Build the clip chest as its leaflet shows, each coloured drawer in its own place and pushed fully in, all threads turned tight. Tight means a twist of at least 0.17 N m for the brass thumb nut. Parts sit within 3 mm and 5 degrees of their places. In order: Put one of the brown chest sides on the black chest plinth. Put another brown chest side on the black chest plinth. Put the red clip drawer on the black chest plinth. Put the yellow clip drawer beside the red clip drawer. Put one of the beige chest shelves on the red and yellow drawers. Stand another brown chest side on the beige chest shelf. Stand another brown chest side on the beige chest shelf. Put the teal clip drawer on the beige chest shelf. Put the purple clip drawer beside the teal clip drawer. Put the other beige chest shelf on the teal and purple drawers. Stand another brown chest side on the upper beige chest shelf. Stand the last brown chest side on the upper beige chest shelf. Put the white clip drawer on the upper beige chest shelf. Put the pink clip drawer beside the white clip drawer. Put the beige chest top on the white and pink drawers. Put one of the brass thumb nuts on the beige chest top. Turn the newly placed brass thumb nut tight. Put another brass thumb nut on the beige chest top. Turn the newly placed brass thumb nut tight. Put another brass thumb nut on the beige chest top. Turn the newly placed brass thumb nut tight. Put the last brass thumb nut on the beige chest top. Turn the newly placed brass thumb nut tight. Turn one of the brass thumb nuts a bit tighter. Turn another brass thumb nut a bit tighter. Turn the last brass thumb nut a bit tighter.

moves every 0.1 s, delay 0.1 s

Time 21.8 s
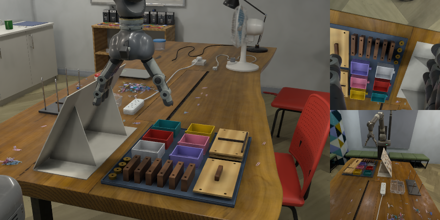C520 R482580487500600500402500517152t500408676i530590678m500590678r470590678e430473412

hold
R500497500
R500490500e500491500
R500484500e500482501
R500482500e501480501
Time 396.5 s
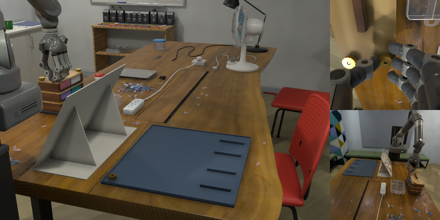C520 R386609642500600500580500440018t500479676i530514676m500521679r470516677e357482567

R501499499500551500500
R501500499500551499500
R500500499500551499500
R500499498500551500500
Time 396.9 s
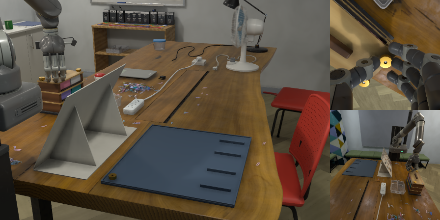C520 R386609642500600500514500401018t500479676i530514676m500521678r470515677e347487568

R500499498500550500500
R500500499500541500500
R500499499500530500500t500508498
R500499499500516500500
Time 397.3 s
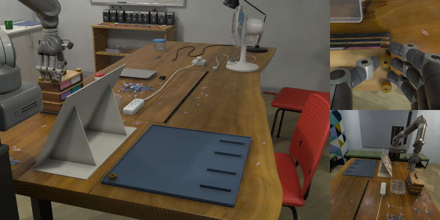C520 R386609642500600500448501414018t500479676i530514676m500521678r470515677e339493569

Rr500501500
Rt500507497m500492497
Ri500501500
Rt500505498m500494498
R500498499500495500500t500502500m500498500
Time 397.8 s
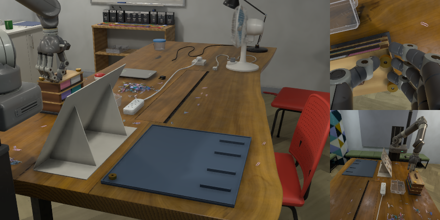C520 R386609642500600500441501419019t500479676i530515676m500521678r470516677e338493569

R500498499500489500500t500499500m500501500
R500498499500478500500t500498500i500502500m500502500r500502500
R500499499499467500500t500497500i500503500m500504500r500504500
R500499500499458500500t500496500i500505500m500505500r500505500
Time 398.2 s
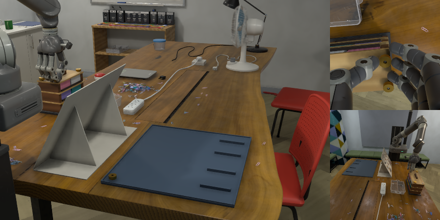C520 R386609642501600500463500407022t500477677i530516676m500522679r470517677e343490568

R500500500500451500500t500495500i500507501m500503500r500506501
R500500500500449500500t500496499i500507501r500506501
R500500500500449500500t500498499i500505501
R500499500500449501500i500503501
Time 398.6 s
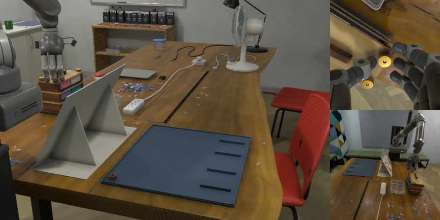C520 R386609642501600500527500404030t500473676i530522677m500526679r470522677e350485567

R500499499500449501500i500502501
R500500500500448500500
R500500500500448500500m500500499
R500500500500449500500
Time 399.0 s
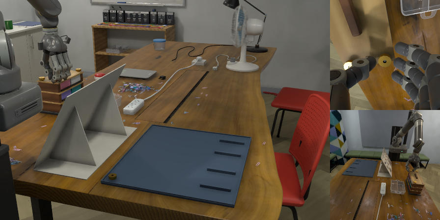C520 R386609642500600500592500461030t500472676i530525678m500526679r470525678e362480566

R500499500500449500500
R500500500500449500500
R500500500500449500500
R501500499499449500500
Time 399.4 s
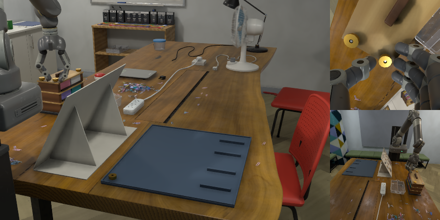C520 R386609642501600501596499529030t500472676i530525678m500526678r470525678e368478566

R501499500499449500500
R500499500500449501500
R500500500500448501500
R500500500500448500500
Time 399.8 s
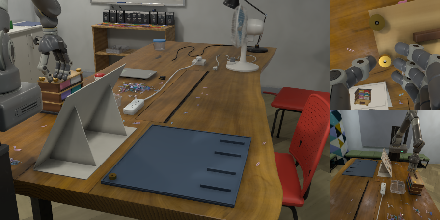C520 R386608642500600500546500589030t500472676i530525678m500526678r470525678e376477565

R500500500500449500500
R500500500500449500500
R500500500500449500500
R500500500499449500500
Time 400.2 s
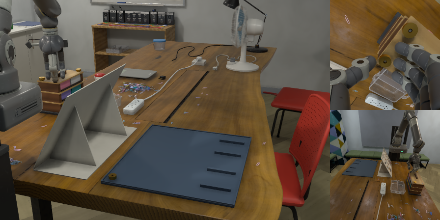C520 R386608642500600501459500591030t500472676i530525678m500526678r470525678e384477565

R500500499499449500500
R500500500500448500500
R500500500500448500500e511501500
R501500500500449500500
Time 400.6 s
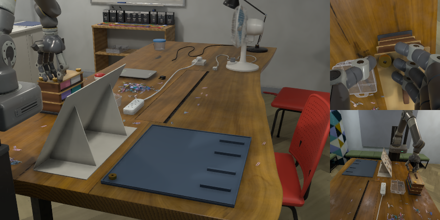C520 R386608642500600500406500534030t500472676i530525678m500526678r470525678e390477565

R500500500500449500500
R500500500500449500500
R500500500500449500500
R500500500500448500500
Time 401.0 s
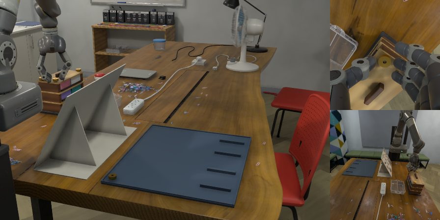C520 R386609642500600500410501457030t500472676i530525678m500526678r470525678e397478565

R500500500499450500500
R500500500499456500500
R500500500500464500500
R500501499500473500500
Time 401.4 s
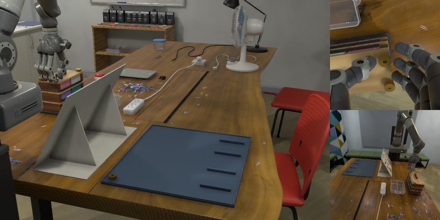C520 R386609642500600500454500411030t500472676i530525678m500526678r470525678e401479565

R500502499500481500500
R501501500500490500500
R500500500
hold
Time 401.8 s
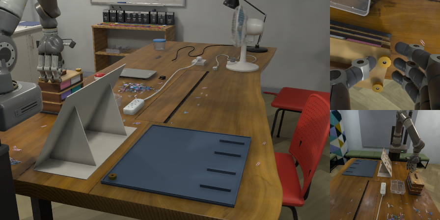C520 R386609641501600500484500401030t500472676i530525678m500526678r470525678e404480565

hold
R500500500500502500500t500504500i500496500m500497500r500497500
R500500500500505500500i500495500m500496500r500496500
R500500500500514500500t500504500i500495500
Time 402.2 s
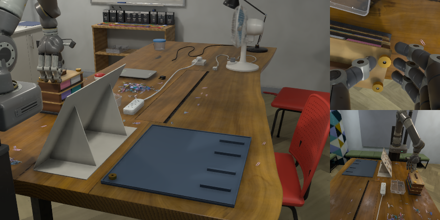C520 R386609641501600500480500402026t500474676i530523678m500524678r470523678e404480565

R500500500500524500500t500504500i500495500m500496500r500496500
R500500500500534500500t500505500m500496500r500496500
R500500500500542500500t500499500m500496500
R500500500501547500500t500502499i500499499m500500499r500501500
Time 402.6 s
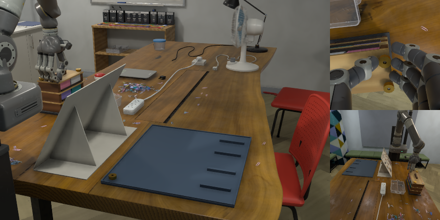C520 R386609642500600500443500418020t500477676i530519678m500521678r470519678e401479565

R500500500501550500500t500506498i500498499m500498499r500499500e482496499
R500499500500551500500t500510497i500497499m500497499r500498499
R500499500500551500500t500509497i500497499m500496499
R500499500500552500500t500509497i500497499m500494499r500497499
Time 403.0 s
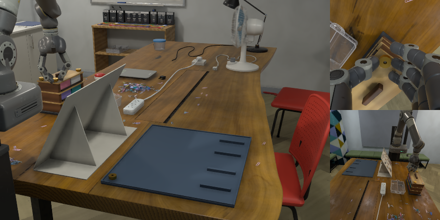C520 R386609642500600500400500491020t500479675i530516677m500522678r470517677e393478565

R499499500500552500500i500497499m500493498
R499499500500551500500
R499499500500551500500r500498500
R499500500500551500500m500493498
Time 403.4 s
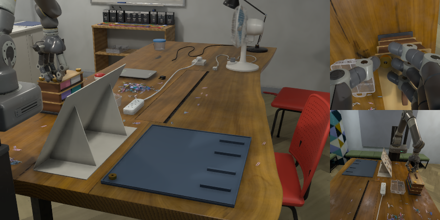C520 R386609641500600500424500565019t500479675i530513676m500521678r470516677e387477565

R499500500501551500500
R500499500501551500500
R500499500500551500500m500492498
R500500501500551500500i500499500
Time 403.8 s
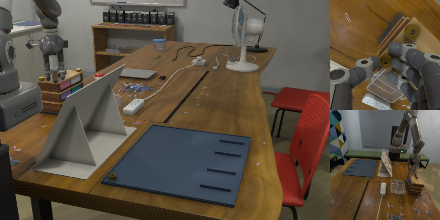C520 R386609641500600500493500600019t500479675i530513676m500522678r470514677e381477565

R500500501500551500500
R500499500500551500500
R500500500500552500500
R500500500500552500500e480503501
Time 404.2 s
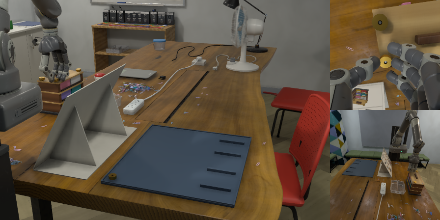C520 R386609641500600500558500581019t500479675i530512676m500521678r470514677e376477565

R501499500500551500500
R501500500500551500500
R501500500500551500500
R501499500500551499500
